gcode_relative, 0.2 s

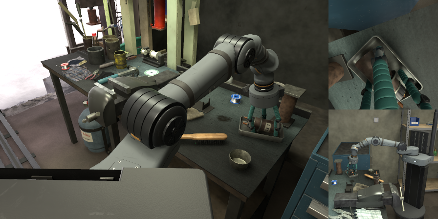R 578 -471 27, 3 -23 -97, -95 31 -10, 84. Base. Camera -162 -91 599, 84 3 -54, 3 -100 -1

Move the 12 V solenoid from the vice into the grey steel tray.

G91 G1 X0.0 Y-0.2 Z1.4 A0.2 B-0.1 C0.0 S87.1
